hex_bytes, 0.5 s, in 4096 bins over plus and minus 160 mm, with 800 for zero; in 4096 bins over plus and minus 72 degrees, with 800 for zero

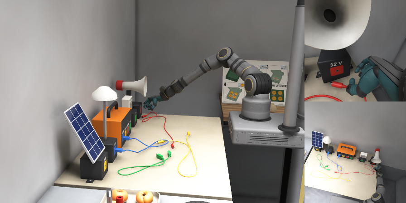R -23 545 1945, -50 77 -39, -61 0 79, 10, tips 15 23 90, 14 55 92, 5 36 62. Base. Camera 579, 0 25 97, 100 -1 0

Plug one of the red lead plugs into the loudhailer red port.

81B73093A8468987BEE00800800800800800800800800800800800800
